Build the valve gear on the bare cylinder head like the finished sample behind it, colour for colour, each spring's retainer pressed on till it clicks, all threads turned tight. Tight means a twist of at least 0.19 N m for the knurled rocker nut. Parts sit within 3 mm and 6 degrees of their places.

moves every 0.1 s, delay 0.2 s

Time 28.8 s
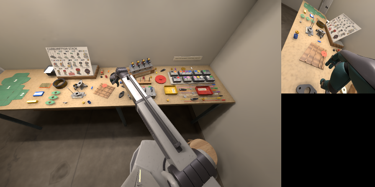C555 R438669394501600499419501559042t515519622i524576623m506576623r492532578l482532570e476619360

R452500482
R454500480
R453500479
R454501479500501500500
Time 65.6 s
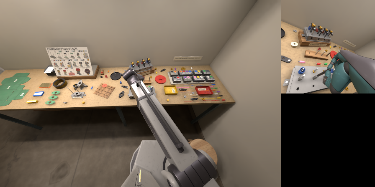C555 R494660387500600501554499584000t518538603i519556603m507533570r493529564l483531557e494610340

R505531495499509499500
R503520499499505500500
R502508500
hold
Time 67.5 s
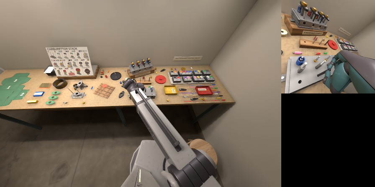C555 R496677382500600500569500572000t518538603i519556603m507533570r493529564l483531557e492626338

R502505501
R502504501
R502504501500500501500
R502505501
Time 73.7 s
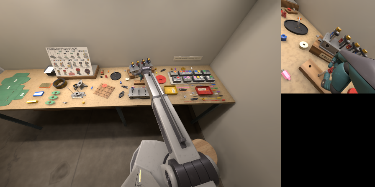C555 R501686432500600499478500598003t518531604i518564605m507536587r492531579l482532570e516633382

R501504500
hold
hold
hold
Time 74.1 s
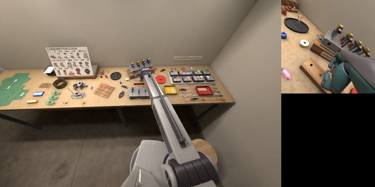C555 R500689432500600500478500598003t518531604i518564605m507536587r492531579l482532570e516636382

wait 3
Rt500504500i501497500
Rt500505500i501495499
hold
Ri501495499
Rt500502500i501495499
Ri500496499
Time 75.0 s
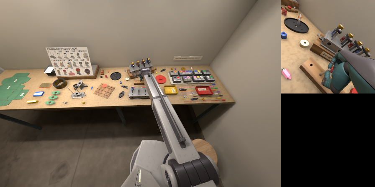C555 R500689432500600500478500598000t518536604i519560604m507536587r492531579l482532570e516636382

Rt500499499i500499499
Rt500501498i500498498m500500498r500500498l501500499
Rt501504497i501496497m500498496r500499496l501499496
Rt501506497i501495497m500498496l502499496
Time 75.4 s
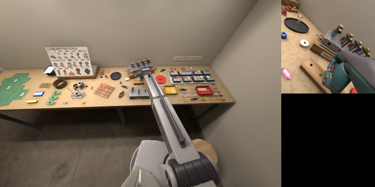C555 R500688432500600500478500598000t518536604i519557603m507536587r492531579l482532570e516636382

Ri501494497m500498496r500499496l502499496
Rt500505498m500498496r500499496l502500496
Rm500498496r500499496l501499496
Rt500505497m500499496r500499496l501499496
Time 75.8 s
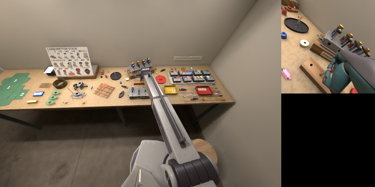C555 R500689432500600500478500598000t518538603i519556603m507534582r492530574l483531565e516636382

Rm500499496r500499496l500499496
R501496500t500505497m500499496r500499496
R501491500m500499496r500499496l500500498
R501483501m500500496r500499496l500501498
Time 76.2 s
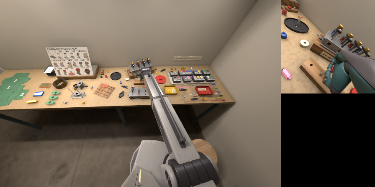C555 R500688432500600500478500598000t518538603i519556603m507532577r492529570l484530560e516636382

R501476501500501500500
R502467498500505500500
R502459493500511500500m500500497r500501498
R502457485500516499500
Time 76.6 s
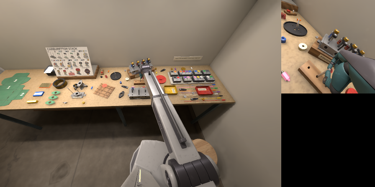C555 R500680432500600499480500598000t518538603i519556603m507532573r492527566l483531557e516630382

R502458476500517499500
R501465467500517500500m500501499r499501498
R499475460500518500500
R494485456499517500500
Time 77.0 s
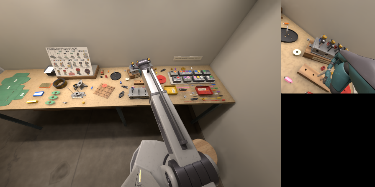C555 R501661424500600500503500600000t518538603i519556603m507532570r492528565l483531557e512614374

R489492453499517500500
R484498453499518499500
R479503455499518499500
R476509459499517500500
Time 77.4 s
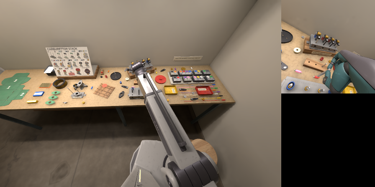C555 R498656407499600501526500597000t518538603i519556603m507533570r492529565l483531557e504608355

R473517464499517500500
R474525471499517499500
R479534478499516499500
R487534487499513500500
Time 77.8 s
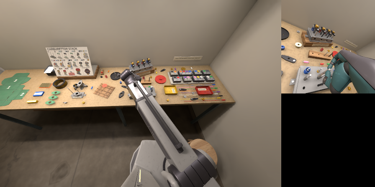C555 R488659389499600501551499586000t518538603i519556603m507533570r492529565l483531557e490611341

R494529495499509500500
R499519499499505500500
hold
hold
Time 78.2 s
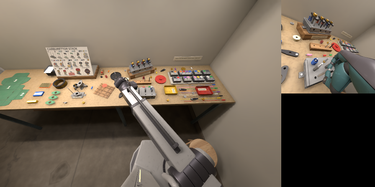C555 R481673382500600501567499574000t518538603i519556603m507533570r492529565l483531557e480622338

hold
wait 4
R500501500
R498501500
R497502501
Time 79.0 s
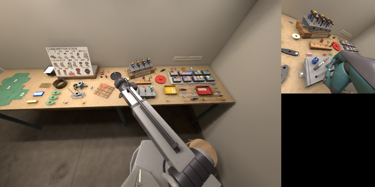C555 R481675382500600500568500573000t518538603i519556603m507533570r492529565l483531557e479624338

R499503501
R501503500
R502503500
hold
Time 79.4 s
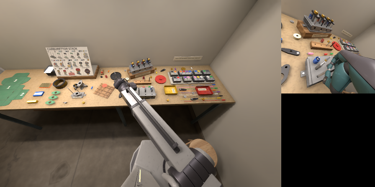C555 R480676382500600500568500573000t518538603i519556603m507533570r492529565l483531557e478625339

R501502501
R501503501500500501500
R502504500
R502505500
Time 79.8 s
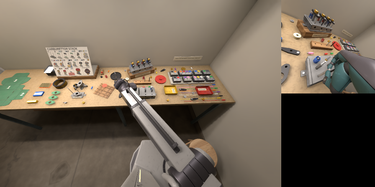C555 R480678382500600500568500573000t518538603i519556603m507533570r492529565l483531557e478626338

R501505501500500501500
R501504501
R502504501500500501500
R502505500
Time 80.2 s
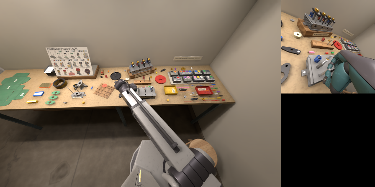C555 R480680382499600500568500573000t518538603i519556603m507533570r492529565l483531557e479628338

R502505500500500501500
R502505501
R502505501
R501504500
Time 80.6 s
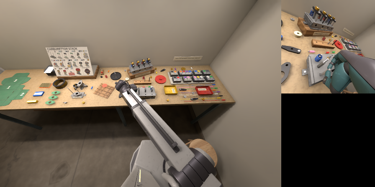C555 R480682382498600500568501573000t518538603i519556603m507533570r492529565l483531557e479629338

R501504500
R501504501
R502504501
R502505501
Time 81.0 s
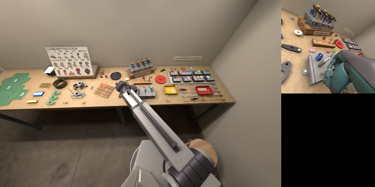C555 R480684381498600500568501573000t518538603i519556603m507533570r492529565l483531557e480631338

R501505500
R501504500
R501504500
hold
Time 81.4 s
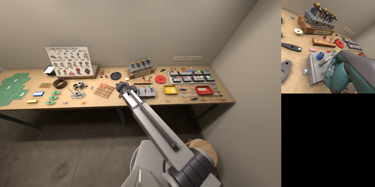C555 R480686382498600500568501573000t518538603i519556603m507533570r492529565l483531557e480633338

R501501501
hold
hold
hold
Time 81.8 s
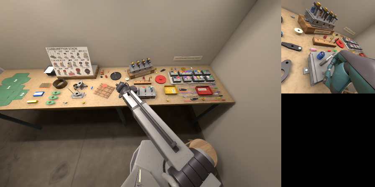C555 R480687382498600500568501573000t518538603i519556603m507533570r492529565l483531557e480634338

Rt500503498i500497498r500500499
Rt500500499i500500499r500500501l500500501
Rt500499500i500501500r499500500l499500500
R501499501r500500499l500500499
R501495501t500499500r500500499l501500500
R502490500t500498500i500501500l501500500
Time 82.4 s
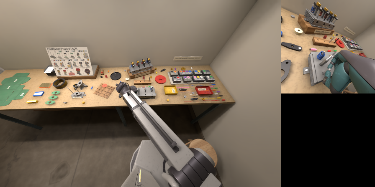C555 R480687382498600500568501573000t518537603i519557603m507533570r492529565l482531557e480634338

R502480500t500494500i499505501m500500501r500500501l500500501
R501472500t500493501i499508501m500502505r500501505l500499505
R501480501t500496500i499505501m500501510r500501505l500500509
Rt500500501m499502512l500500506
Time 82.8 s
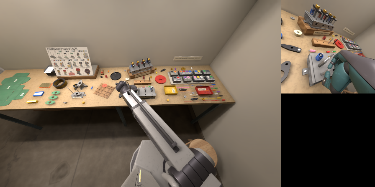C555 R480682381498600500568501573000t518534604i519559604m507533570r492529565l483531557e480630338

Rt500501500r500501503l500500505
Rt500501500m500502504r500501503l501500505
Rm500501503r499501503
Rm500501503r499501503
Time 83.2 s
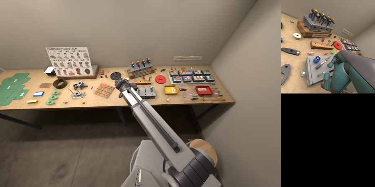C555 R480677382498600500568501573003t518531604i518564605m506534581r492530571l482530563e480626338

Rr499501503l500501502
Rm500501502
Rr500500502
Rl500501502
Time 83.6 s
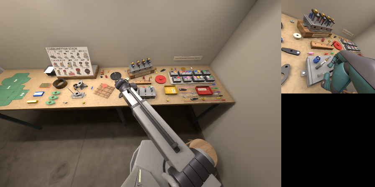C555 R480677382498600500568501573004t518531604i518564605m506536585r491531576l482530568e480626338

hold
hold
Rl500501501
R501499501
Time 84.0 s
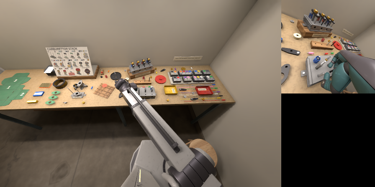C555 R480677382498600500568501573004t518531604i518564605m506536586r491531578l482531570e480626338

R502493502
R504488504
R513490512
R522494522
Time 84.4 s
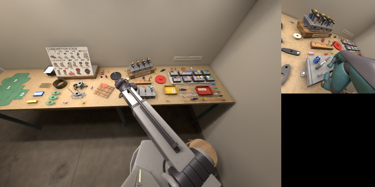C555 R480676382498600500568501573004t518531604i518564605m506536586r491531578l482532570e480625338

R530496531
R536498537
R539500540
R539501539500501499500
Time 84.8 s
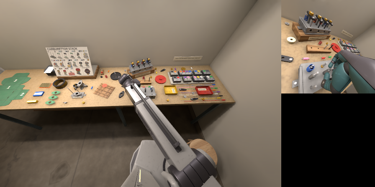C555 R489673391498600500568501573004t518531604i518564605m506536586r491531578l481532570e487622346

R539500540
R539500540
R540501541
R538503539
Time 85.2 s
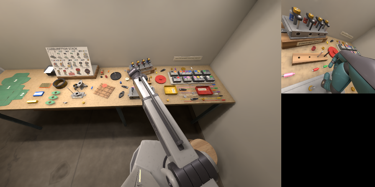C555 R505673408498600499569502573004t518531604i518564605m506536586r491531579l481532570e499622362

R535509536500500499500
R530514530
R519519519
R509521508
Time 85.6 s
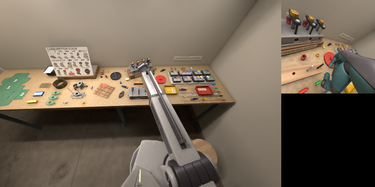C555 R521675425499600499569502573004t518531604i518564605m506536586r491531579l481532570e512624379

R503514502
R501504500
hold
hold
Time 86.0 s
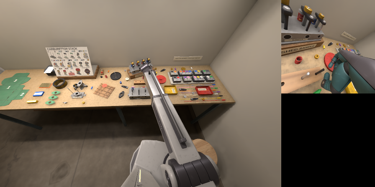C555 R527682430500600499569501573004t518531604i518564605m506536586r491531579l481532570e516630384

hold
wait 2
R499502504
R497504508
R498509506
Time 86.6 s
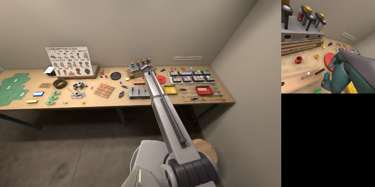C555 R526683430500600499569501573004t518531604i518564605m506536586r491531579l481532570e516631383

R501513502
R502511500
R501508500
hold
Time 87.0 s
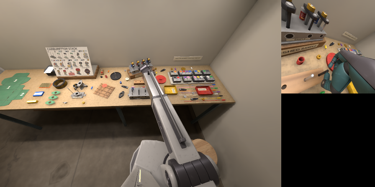C555 R525686432500600499569501573004t518531604i518564605m506536586r491531579l481532570e515634386

R501501500
hold
hold
hold
hold
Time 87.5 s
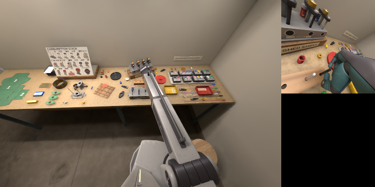C555 R525689432500600499569501573004t518531604i518564605m506536586r491531579l481532570e515636386

hold
Rt500503500i501497500
Rt500505500i501495500
Ri501495499
Ri500495499
Ri500495499
Rt500502500i501495499
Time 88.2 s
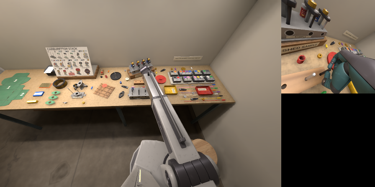C555 R525689432500600499569501573000t518536604i519559604m506536586r491531579l481532570e515636386

Rt500498499i500499499
Rt500501498i500498498m500499499r500500498l501500499
Rt501504497i501496497m500498496r500499496l502499496
Rt501506497i501495497r500499496
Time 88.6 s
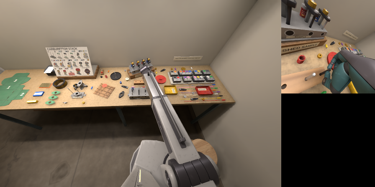C555 R525689432500600499569501573000t517535604i519556604m506536586r491531578l482532570e515636386

Rm500498496r500499496l502499496
Rt500506498i501494497m500498496r500499496l502499496
Rm500498496r500499496l501499496
Rm500499496r500499496l501499496
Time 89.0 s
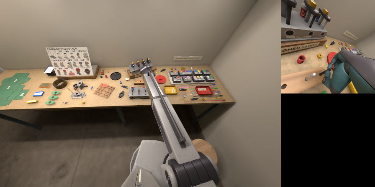C555 R525689432500600499569501573000t518538603i519556603m507534582r491530574l483531565e515636386

Rt501506497m500499496r500499496l501500497
R501496500m500499496r500499496l501500497
R501490500m500499496r500499496
R501481500m500499496r500499496l500501498
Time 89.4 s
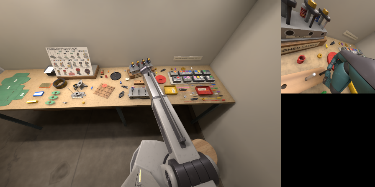C555 R525689432500600499569501573000t518538604i519555603m507532577r492529570l484530560e515636386

R501472500
R502463497m500500497r500500496l500501499
R503454491
R505454482501500500500
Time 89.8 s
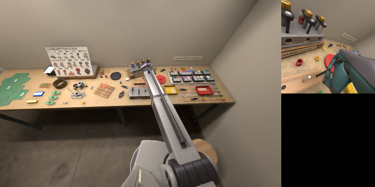C555 R525681432500600499569501573000t518538604i519555603m507531573r492528567l484531558e515629385

R507460471m500501498r500501498
R506469460
R502479453
R496490450
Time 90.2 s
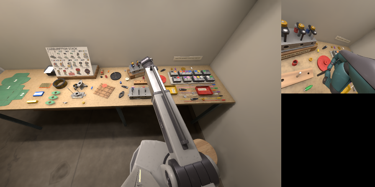C555 R527660422500600501569500573000t518538604i519555603m507532570r492529565l483531557e517613377

R490498448
R484505451
R478513454
R477523463
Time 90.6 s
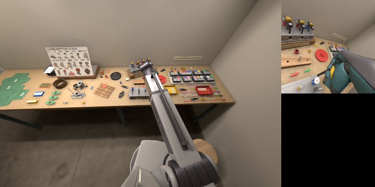C555 R524656400500600501569500573000t518538604i519555603m507532569r492529565l483531556e516608356

R480534472
R487536483499500500500
R493531492
R499521498
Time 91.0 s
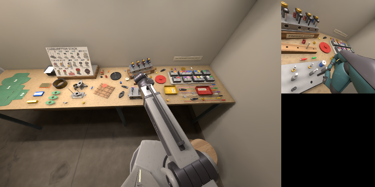C555 R515668385500600501569499573000t518538604i519555603m507532569r492529565l483531556e509617340

hold
hold
hold
hold
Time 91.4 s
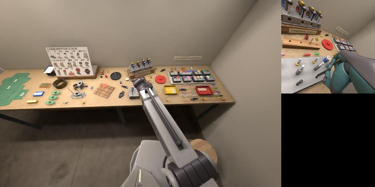C555 R514675383500600500569500573000t518538604i519555603m507532569r492529565l483531556e507624338

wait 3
R500501499
R499501498
R499501497
R500502498
